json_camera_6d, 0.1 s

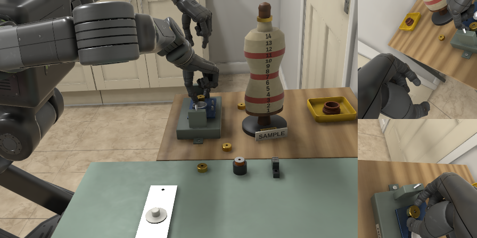R 58 -63 1059, 10 88 47, 76 -37 53, 10, tips 14 29 124, 15 66 125, 7 43 72, -9 40 64, -21 39 58. L 58 -236 1206, 10 87 48, -80 -22 56, 18, tips 15 -24 125, 16 -70 126, 6 -44 74, -10 -41 66, -22 -39 60. Base. Camera 518, -10 -87 -48
{"right": {"position": [0.058, -0.063, 1.059], "rotation": [-0.644, -0.305, 0.702, 0.759, -0.371, 0.535], "gripper": 0.010, "thumb": [0.014, 0.029, 0.124], "index": [0.015, 0.066, 0.125], "middle": [0.007, 0.043, 0.072], "ring": [-0.009, 0.040, 0.064], "little": [-0.021, 0.039, 0.058]}, "left": {"position": [0.058, -0.236, 1.206], "rotation": [-0.596, 0.439, -0.672, -0.797, -0.219, 0.564], "gripper": 0.018, "thumb": [0.015, -0.024, 0.125], "index": [0.016, -0.070, 0.126], "middle": [0.006, -0.044, 0.074], "ring": [-0.010, -0.041, 0.066], "little": [-0.022, -0.039, 0.060]}, "base": [0.000, 0.000, 0.000]}

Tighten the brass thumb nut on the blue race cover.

{"right": {"position": [0.059, -0.064, 1.060], "rotation": [-0.689, -0.288, 0.665, 0.718, -0.397, 0.572], "gripper": 0.006, "thumb": [0.015, 0.034, 0.124], "index": [0.015, 0.067, 0.125], "middle": [0.007, 0.043, 0.074], "ring": [-0.010, 0.040, 0.066], "little": [-0.021, 0.039, 0.059]}, "left": {"position": [0.059, -0.235, 1.206], "rotation": [-0.596, 0.439, -0.672, -0.797, -0.219, 0.563], "gripper": 0.018, "thumb": [0.015, -0.024, 0.125], "index": [0.015, -0.070, 0.126], "middle": [0.006, -0.044, 0.074], "ring": [-0.010, -0.041, 0.066], "little": [-0.021, -0.039, 0.060]}, "base": [0.000, 0.000, 0.000]}
